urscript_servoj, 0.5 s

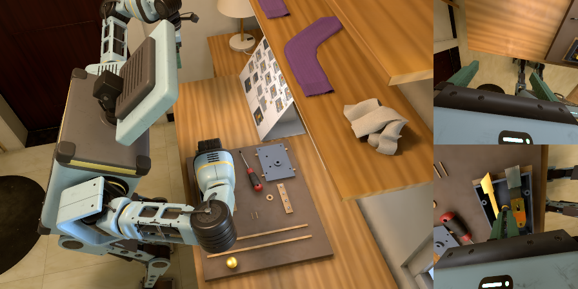R joints 138 28 -109 124 -82 73 -1, 387 -86 82, 0 -1 -100, -100 -6 0, 8. L joints 28 110 40 123 129 -107 46, 317 364 324, 0 0 -100, 0 -100 0, 110. Torso joints 360. Base. Camera 383 -764 1152, 2 63 -78, 99 -13 -7
servoj([2.4167, 0.4807, -1.9017, 2.1579, -1.4312, 1.2755, -0.0197]) # right
rq_move(237) # right
servoj([0.4916, 1.9283, 0.6935, 2.1381, 2.2498, -1.8663, 0.8086]) # left
rq_move(0) # left
set_torso([0.360])
set_base([0.000, 0.000, 0.0000])

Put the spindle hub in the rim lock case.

servoj([2.3979, 0.4786, -1.9146, 2.1547, -1.4571, 1.2644, -0.0123]) # right
rq_move(255) # right
